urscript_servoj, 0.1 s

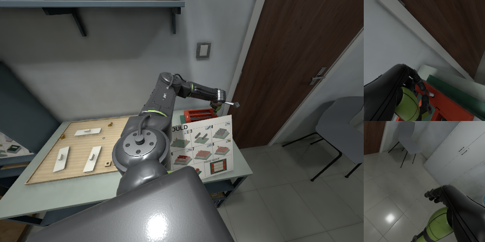R joints 130 93 -85 125 -85 96 -147, 331 -379 1210, 0 0 -100, 100 1 0, 96, tips 15 -12 123, 21 106 124, 4 106 125, -13 107 122, -28 104 102. L joints 89 66 -113 73 54 -51 69, 533 580 901, -6 12 -99, -73 -68 -4, 3, tips 17 -33 106, 19 -58 108, 6 -44 65, -10 -42 57, -22 -41 52. Torso joints 460. Base. Head 66 43. Camera 56 76 1434, 30 67 -68, 91 -41 0
servoj([2.2751, 1.6146, -1.4846, 2.1879, -1.4867, 1.6833, -2.5690]) # right
rq_move(0) # right
set_thumb([0.015, -0.012, 0.123]) # right
set_index([0.021, 0.106, 0.124]) # right
set_middle([0.004, 0.106, 0.125]) # right
set_ring([-0.013, 0.107, 0.122]) # right
set_little([-0.028, 0.104, 0.102]) # right
servoj([1.5466, 1.1512, -1.9744, 1.2663, 0.9345, -0.8975, 1.2092]) # left
rq_move(248) # left
set_thumb([0.017, -0.033, 0.106]) # left
set_index([0.019, -0.058, 0.108]) # left
set_middle([0.006, -0.044, 0.065]) # left
set_ring([-0.010, -0.042, 0.057]) # left
set_little([-0.022, -0.041, 0.052]) # left
set_torso([0.460])
set_base([0.000, 0.000, 0.0000])
set_head([1.1498, 0.7521])

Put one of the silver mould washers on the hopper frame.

servoj([1.5411, 1.1503, -1.9743, 1.2655, 0.9318, -0.8936, 1.2138]) # left
rq_move(255) # left
set_thumb([0.018, -0.036, 0.105]) # left
set_index([0.019, -0.053, 0.106]) # left
set_little([-0.021, -0.040, 0.052]) # left
set_base([0.000, 0.000, -0.0001])
